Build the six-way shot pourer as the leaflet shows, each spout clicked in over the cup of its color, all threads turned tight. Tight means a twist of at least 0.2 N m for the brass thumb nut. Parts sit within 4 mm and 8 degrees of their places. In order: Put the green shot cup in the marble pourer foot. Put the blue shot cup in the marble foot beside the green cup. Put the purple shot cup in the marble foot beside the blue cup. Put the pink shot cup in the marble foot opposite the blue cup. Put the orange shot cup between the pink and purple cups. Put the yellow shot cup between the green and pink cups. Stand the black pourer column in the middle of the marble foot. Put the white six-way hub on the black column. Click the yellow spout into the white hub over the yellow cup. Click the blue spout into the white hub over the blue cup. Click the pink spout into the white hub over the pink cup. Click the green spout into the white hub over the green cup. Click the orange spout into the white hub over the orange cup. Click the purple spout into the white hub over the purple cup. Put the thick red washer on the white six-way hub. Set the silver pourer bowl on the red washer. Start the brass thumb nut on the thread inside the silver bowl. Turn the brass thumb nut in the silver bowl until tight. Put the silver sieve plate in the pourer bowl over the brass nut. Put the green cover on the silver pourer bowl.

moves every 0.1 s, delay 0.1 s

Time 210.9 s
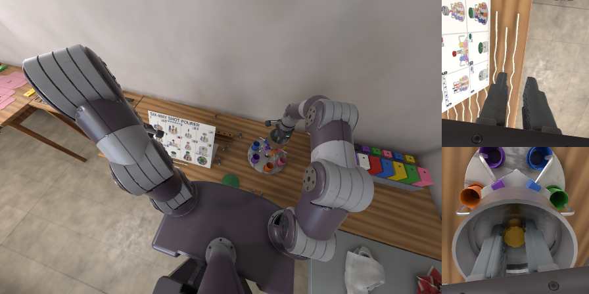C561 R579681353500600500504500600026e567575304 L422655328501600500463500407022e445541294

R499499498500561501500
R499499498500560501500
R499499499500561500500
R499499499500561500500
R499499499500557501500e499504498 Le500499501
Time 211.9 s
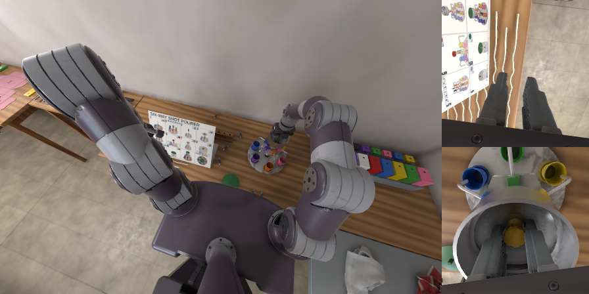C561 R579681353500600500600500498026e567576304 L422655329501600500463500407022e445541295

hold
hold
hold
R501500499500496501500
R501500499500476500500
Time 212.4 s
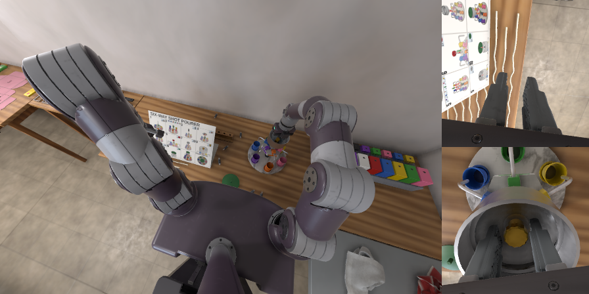C561 R579681353500600500600500499036e567576304 L422655329501600500463500407022e446541294

R500499499500453500500
R500498498500442500500
R500499498501440500500
R500499499501438500500
R500499499500439500500
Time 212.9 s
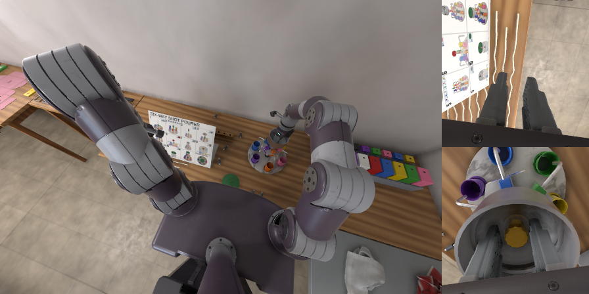C561 R579681353500600500564500577036e567576304 L422655329501600500463500407022e446541294

R501499499500439500500
R501500499500439500500
R501500499500439500500
R500499499500438500500
R500499499500439500500
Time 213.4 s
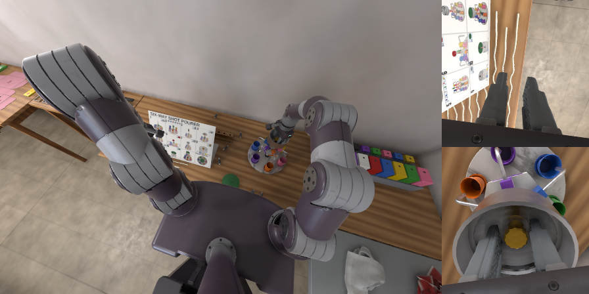C561 R579681353500600500460500591036e567576304 L422655329501600500463500407022e446541294

R500499498500439500500
R500499498500439500500
R501499499500440500500
R501499499500440500500
R501499499500439500500
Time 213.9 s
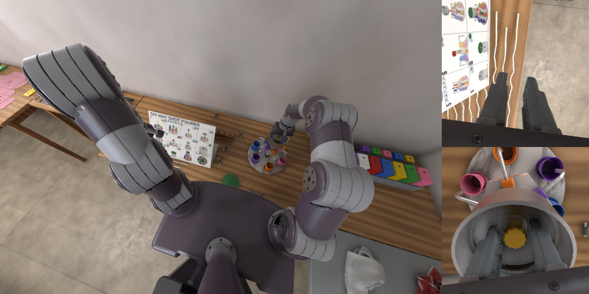C561 R579681353500600500400500505036e567576304 L422655329501600500463500407022e446541295

R500500498501439500500
R500500498501439500500
R500499499500439499500
R501499499500439499500
R500499499500439500500
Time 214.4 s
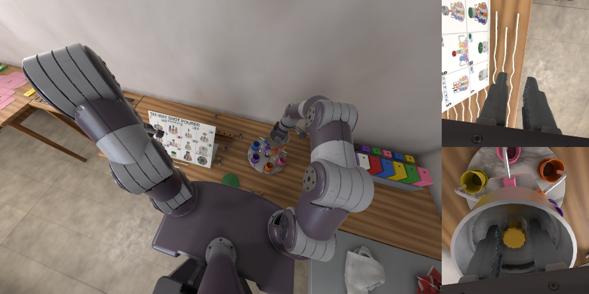C561 R579681353500600500451500413036e567576304 L422655329501600500463500407022e446541295

R500499499500439500500
R500499499501440500500
R501499499501439500500
R501499499500439500500
R501499499500443500464
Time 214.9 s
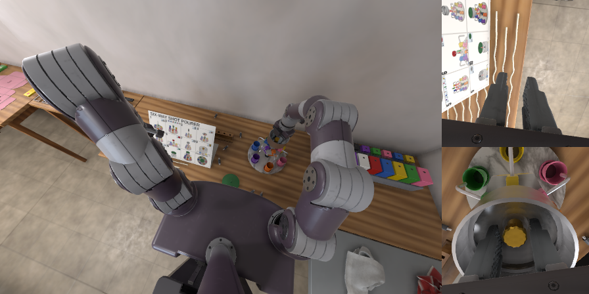C561 R579681353500600500556500417036e567576304 L422655329501600500463500407022e446541295

R500499499500464500500
R500500498500486500500
hold
R500499498500504500500
R500500499500525500500
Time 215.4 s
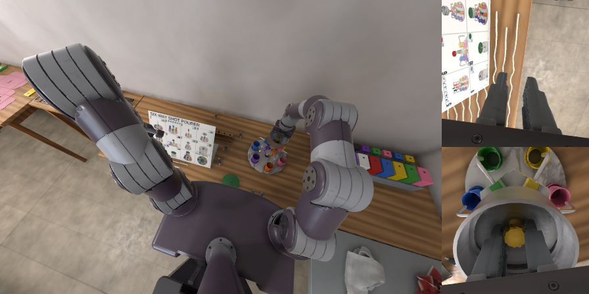C561 R579681353500600500586500449026e567576304 L422655329501600500463500407022e446541294

R500500499500548500500
R500500498500559500500
R500500498500561500500
R500500498500561500500
R500500498500561500500
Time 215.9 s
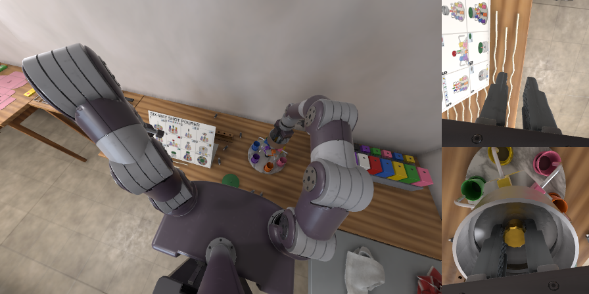C561 R579681353500600500514500401026e567576304 L422655329501600500463500407022e446541294

R500500498500561500500
R500500498500561500500
R500500498500561500500
R500500498500561501500
R500500498500561501500
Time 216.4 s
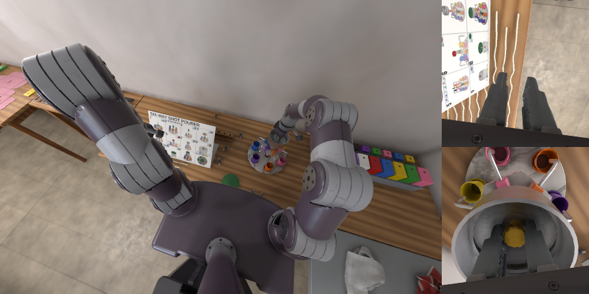C561 R579681353500600500418500443026e567575304 L422655329501600500463500407022e445541294

R500500497500561501500e500503498 Le500499501
R500500497500561501500
R500500497500562501500
R500500497500561501500
R500500497500561501500
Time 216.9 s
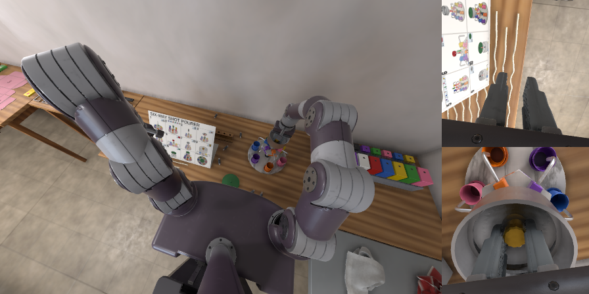C561 R579681353500600500413500549026e567576303 L422655328501600500463500407022e445541294

R499500497500561501500
R499500498500561501500
R499500498500561501500
R499500498500561501500
R499500498500561501500
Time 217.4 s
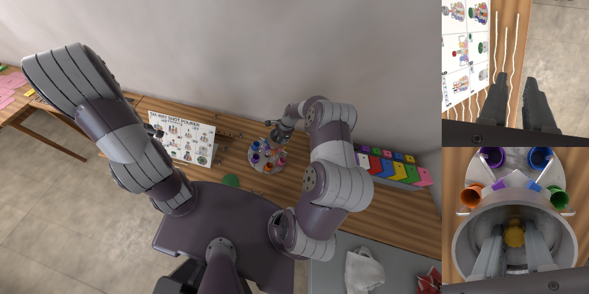C561 R579681353501600499504501600026e567576304 L422655329501600500463500407022e445541295

R499500498500562501500
R499500498501561501500
R499500498500561500500
R499500498500561500500
R500500498500558500500
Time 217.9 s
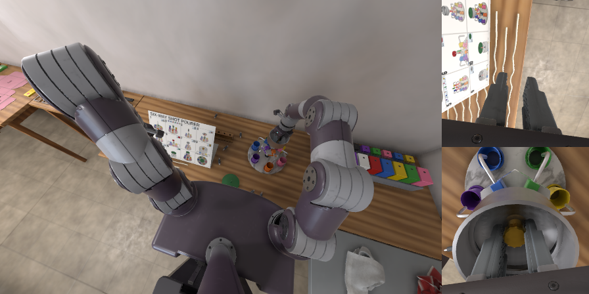C561 R579681353500600500591500541026e567576304 L422655329501600500463500407022e445541295

R500499499500536500500
R500499499500514500500
hold
hold
R500499499500499500510
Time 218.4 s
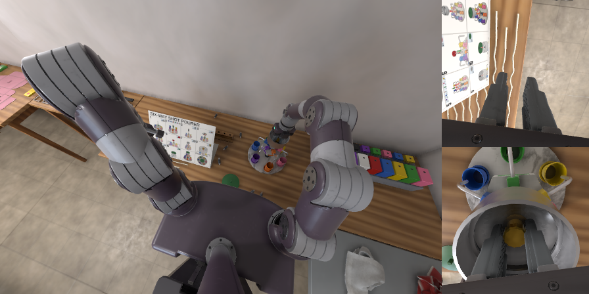C561 R579681353500600500600500498026e567576304 L422655329501600500463500407022e445541295

hold
hold
hold
R501500499500496500500
R501500499500476500500
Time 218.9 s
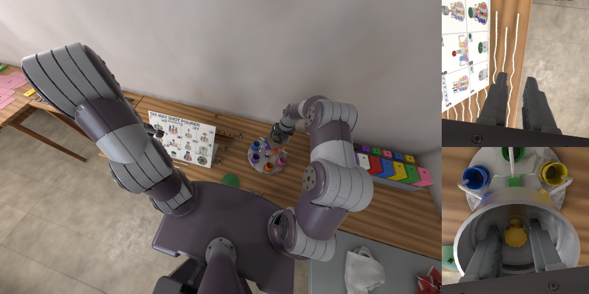C561 R579681353500600500600500499036e567576304 L422655329501600500463500407022e446541295

R500499498500453500500
R500499498501441500500
R500499499501439500500
R501499499500439500500
R501499499500439500500
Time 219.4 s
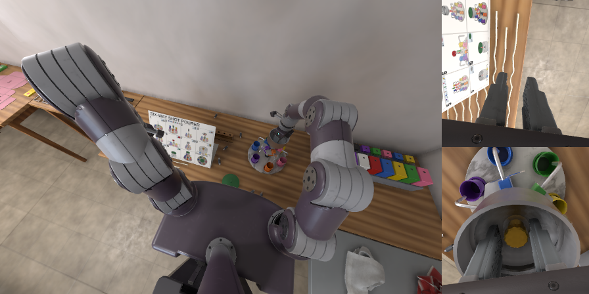C561 R579681353500600500564500577036e567576304 L422655329501600500463500407022e446541295

R500499499500439500500
R500499499500439500500
R500499498500439500500
R501500498500439500500
R501500499500439500500
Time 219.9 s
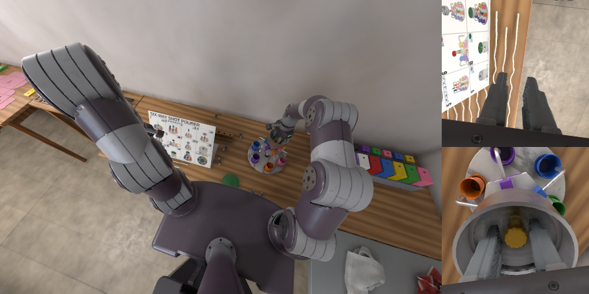C561 R579681353500600500460500592036e567576304 L422655329501600500463500407022e446541295

R500499499500439500500
R500499499500439500500
R500499499500439500500
R501499499500439500500e499503498 Le500499500
R501499499501438500500
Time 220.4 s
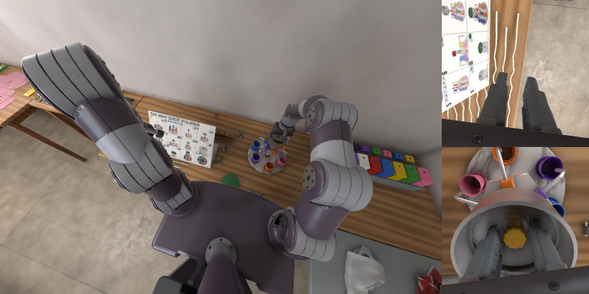C561 R579682353500600499400500505036e567576304 L422655329501600500463500407022e445541295

R501499498501439500500
R500499498500440499500
R500499499500439499500
R500500499500438500500
R501499499500439500500
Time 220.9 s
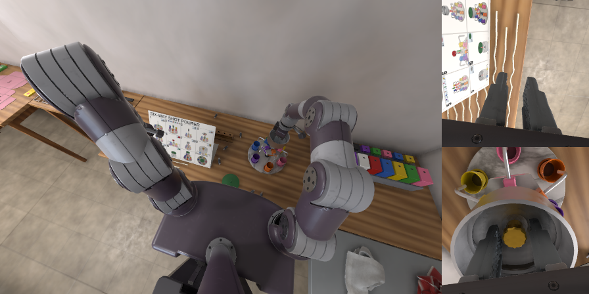C561 R579681353500600500451500413036e567576304 L422655329501600500463500407022e445541295

R501499499501439500500
R500499499501439500500
R500500498500440500500
R500499498500439500500
R500499499500443500464
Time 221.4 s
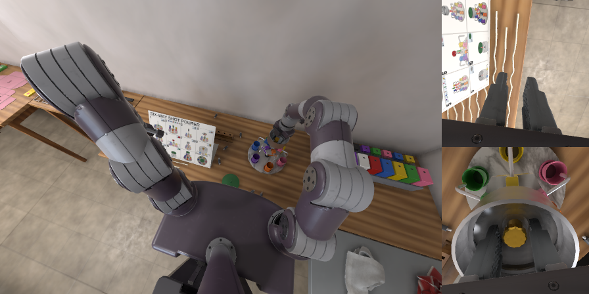C561 R579681353500600499556500417036e567576304 L422655329501600500463500407022e445541295

R501499499501463500500
R501500499501486500500
hold
R501500499500504500500
R500500499500525500500
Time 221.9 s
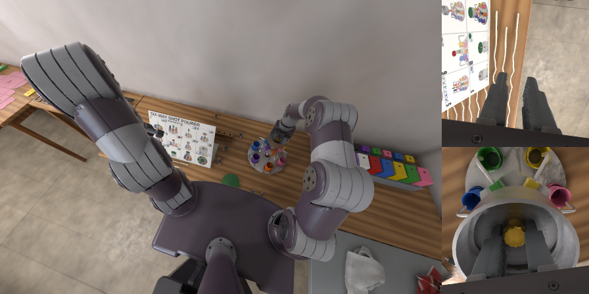C561 R579681353500600500586500449026e567576304 L422655329501600500463500407022e446541295

R500500499500548500500
R501500499500558500500
R501500499500560500500
R501500499500561500500
R501500498500562500500
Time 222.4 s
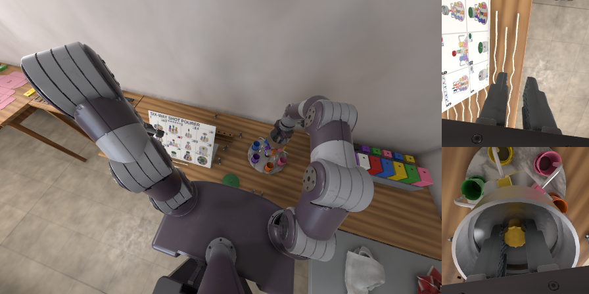C561 R579681354500600500514500401026e567576304 L423655329501600500463500407022e446541295

R501500498500561501500
R501500498500561501500
R501500498500561500500
R501500498500561500500
R501500497500561500500
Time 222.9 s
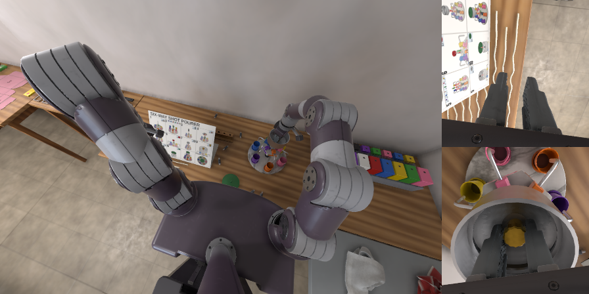C561 R579681354500600500418500443026e567576304 L422655329501600500463500407022e445541295

R500500497500561501500
R500500497500562501500
R500500497500562501500
R500500497500562501500
R500500497500561501500
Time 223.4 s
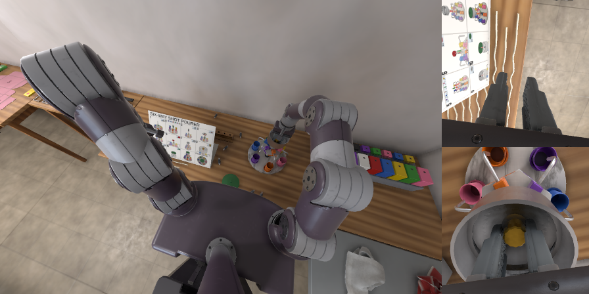C561 R579681353501600500413501549026e567576304 L422655329501600500463500407022e445541294

R499500497500560501500
R499500497500561501500
R499500498500561501500
R499500498500562501500
R499500498501561501500
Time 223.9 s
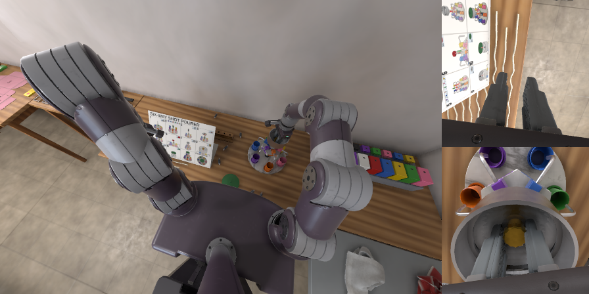C561 R579682353501600499504501600026e567576304 L422655329501600500463500407022e445541295

R499500498501561501500
R499500498500562500500
R499500499500561500500
R499500499500561500500
R500500499500557500500
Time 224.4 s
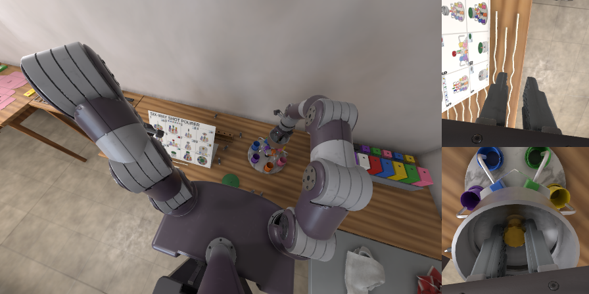C561 R579682353500600500591500541026e567576305 L422655329501600500463500407022e445541295

R500500499500536500500
R500499499500514500500
hold
hold
R500499499500499500510
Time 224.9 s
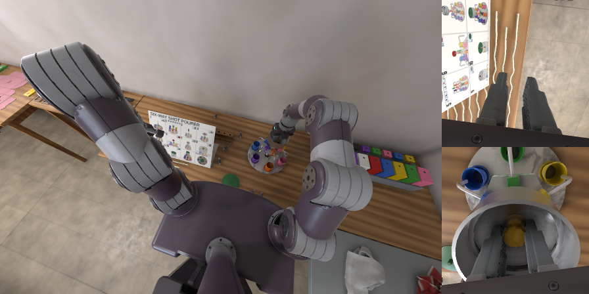C561 R579682353500600500600500498026e567576305 L422655329501600500463500407022e445541295

hold
hold
hold
R501500499500496500500
R501500499500476500500
R500499499500454500500
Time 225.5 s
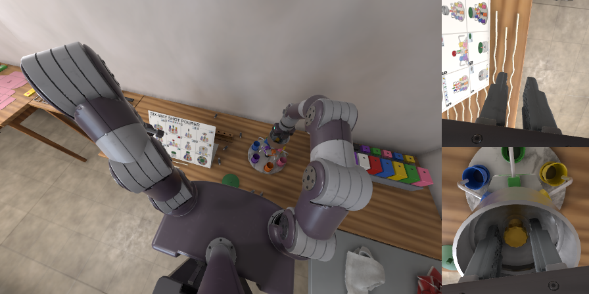C561 R579682353500600499600500501036e567576305 L422655329501600500463500407022e445541295

R500499498501443500500
R500499498501440500500
R501499499500439500500
R501499499500440500500
R501499499500441500500
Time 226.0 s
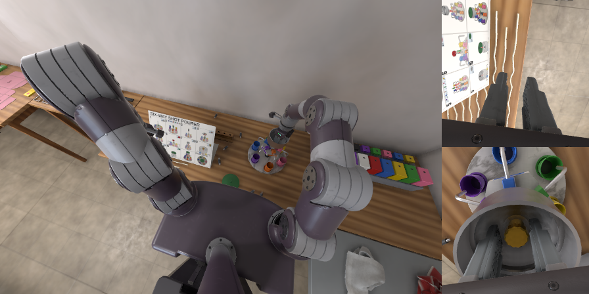C561 R579682353500600500556500583036e567575305 L422655329501600500463500407022e445541295

R500499499500440500500
R500499499500439500500
R500500498500440500500
R501500498500440500500
R501499499500440500500
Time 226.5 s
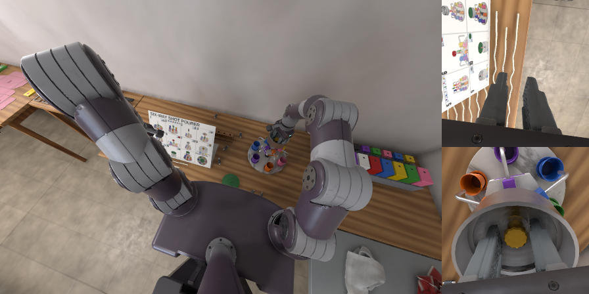C561 R579682353500600500453500588036e567575305 L422655329501600500463500407022e445541295

R500499499500440500500
R500499499500439500500
R500499499500439500500
R501499499501440500500
R501499499501440500500
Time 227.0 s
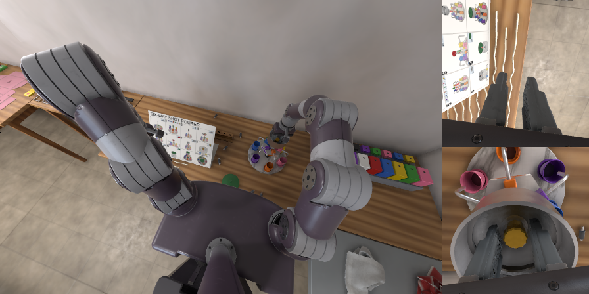C561 R579682353500600499400500498036e568575305 L422655329501600500463500407022e445541295

R500499498500440499500
R500499498500440499500
R500500499500440500500
R501499499500440500500
R501499499501440500500
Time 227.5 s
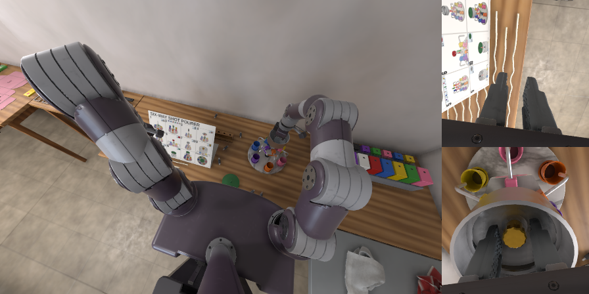C561 R579682353500600499455499411036e568575305 L422655329501600500463500407022e445541295

R500499499501440500500
R500500499500445500464
R500499499500464500500
hold
R501499498500498500500
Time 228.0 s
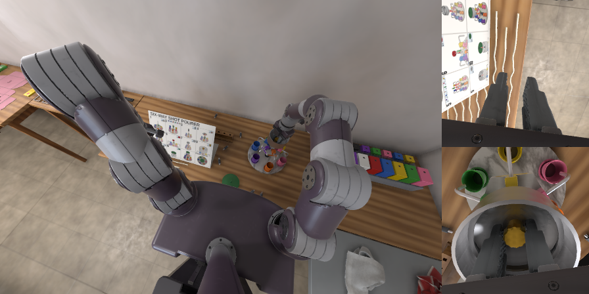C561 R579682353500600500547500412027e567575305 L422655329501600500463500407022e445541295

hold
hold
R501499498500525500500
R501499498500549500500
R501499498500560500500
R501499498500561500500
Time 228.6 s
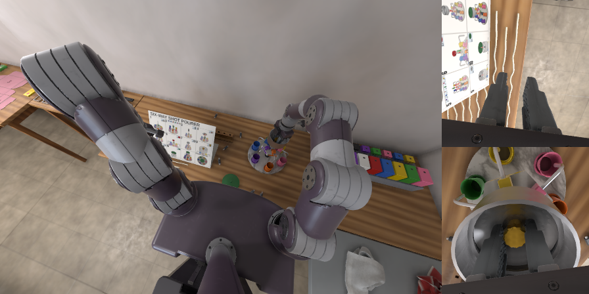C561 R579682353500600500517500401026e568575305 L422655329501600500463500407022e446541294

R501499498500562500500
R501499498500562500500
R501499498500561500500
R501499498500562500500
R501499497500561500500
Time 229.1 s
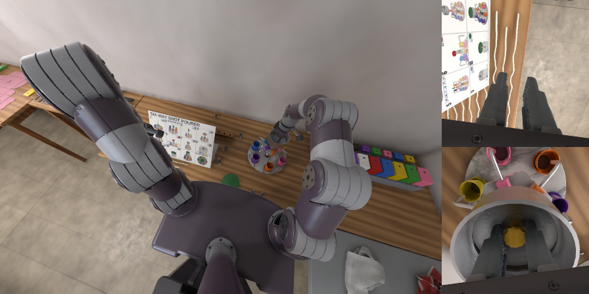C561 R579682353500600500419500441026e568575305 L422655329501600500463500407022e445541294

R501499497500561500500
R500499497500561501500
R500499497500559501500
R500499497500545501500
R500499497500530501500
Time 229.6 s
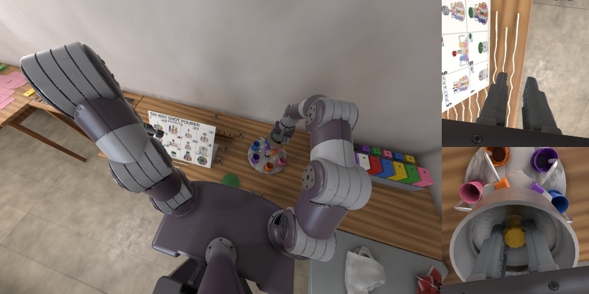C561 R579682353500600500410500544026e567575305 L422655328501600500463500407022e445541294

R500499497500522501500
R500499497500520501500
R500499497500519501500
R500499497500520501500
R500499498500520501500
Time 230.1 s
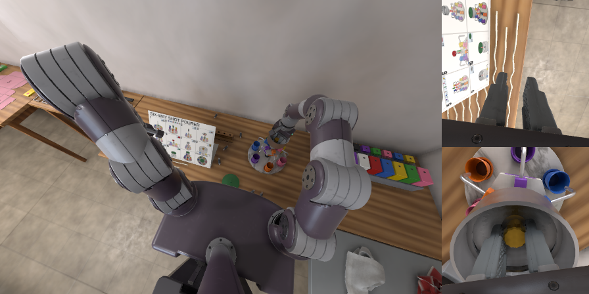C561 R579682353500600500438500578026e567575305 L422655328501600500463500407022e445541294

R500499498500520500500
R500499498500520500500
R500499498500520500500
R500499498500520500500
R500499498500519501500
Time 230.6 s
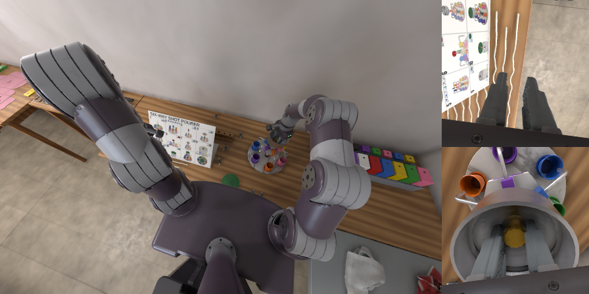C561 R579682353500600500469500595026e567575305 L422655329501600500463500407022e445541295

R500499498500515501500
R500499498500510500500
R500499499500498500500
hold
hold
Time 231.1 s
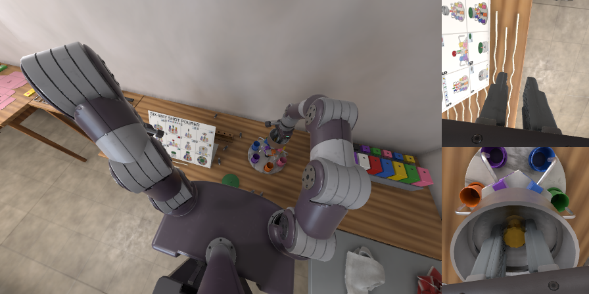C561 R579682353500600499488501599027e567575305 L422655329501600500463500407022e445541295

hold
hold
R501499499500499500510
hold
hold
hold
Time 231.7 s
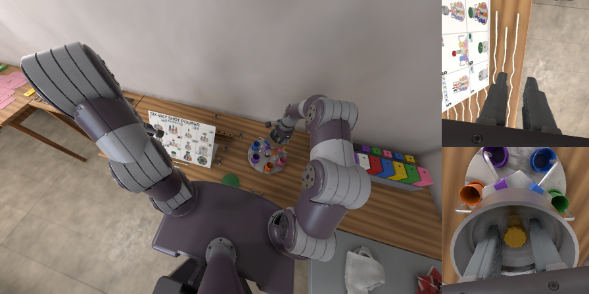C561 R579682354500600499486501599036e568575305 L422655329501600500463500407022e445541295

hold
hold
hold
R500499498
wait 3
R501488498
R501475498
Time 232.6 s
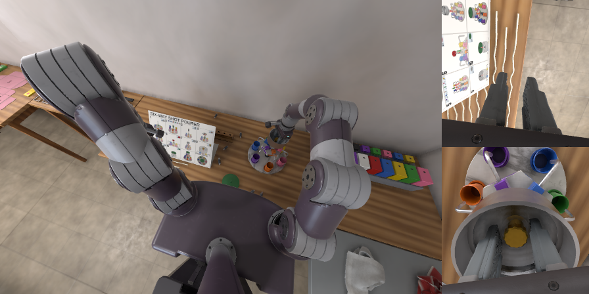C561 R579682353500600499485501599036e568575305 L422655329501600500463500407022e445541295

R500463499
R501457497
R510463490
R521476482500499500503
R531495474
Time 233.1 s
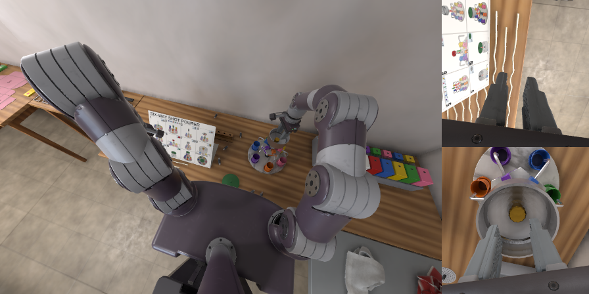C561 R581665352500600500485500599036e567565299 L422655329501600500463500407022e446541295

R538510468
R541519465
R541520466500499500500
R540521466
R540521465500499499500
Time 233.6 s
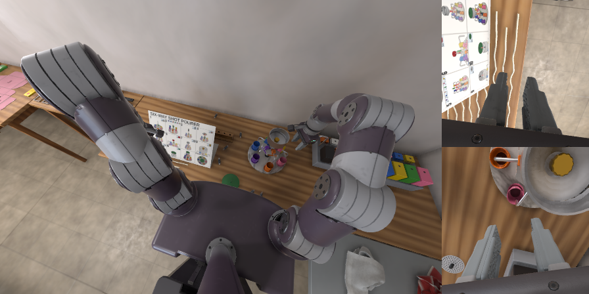C561 R599669337499600500484500599039e577563292 L422655329501600500463500407022e445541295

R540521465
R540522466500499499500
R540522466
R540522466499499499500
R540521466
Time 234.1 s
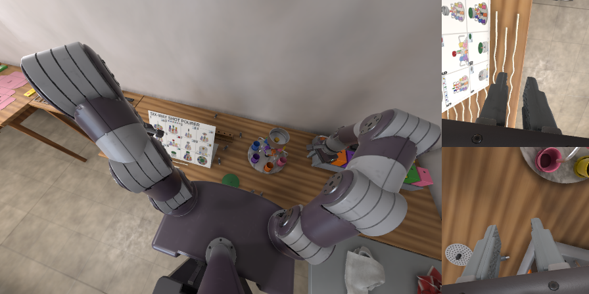C561 R619680319499600500482499598039e591568286 L422655329501600500463500407022e445541295

R540521465500499499500
R541522465
R540522466500499499500
R540521466
R540521466500499499500
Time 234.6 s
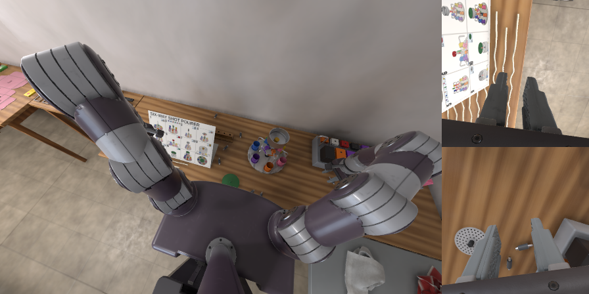C561 R640692301499600500481499598039e606578278 L422655329501600500463500407022e445541295

R540521466
R540522466500499499500
R540522466
R538523467499499499500
R536524469
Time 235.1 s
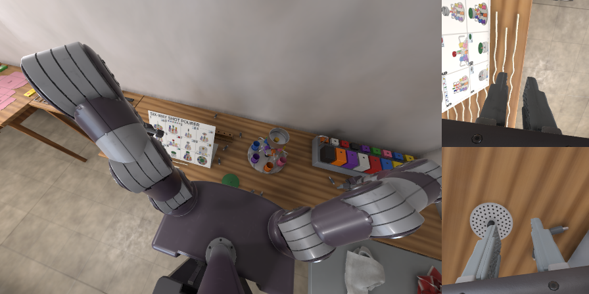C561 R660703284498600501479499598039e619592268 L422655329501600500463500407022e445541295

R534526472500499498500
R526526478
R518524484
R509515492
hold
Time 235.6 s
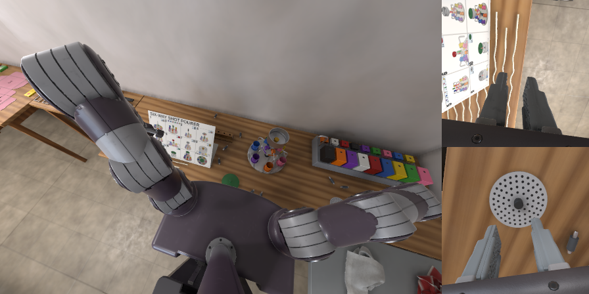C561 R674717271499600501478499598039e627610260 L422655329501600500463500407022e445541295

R500500500
hold
R498500500
R490508504
R482517508
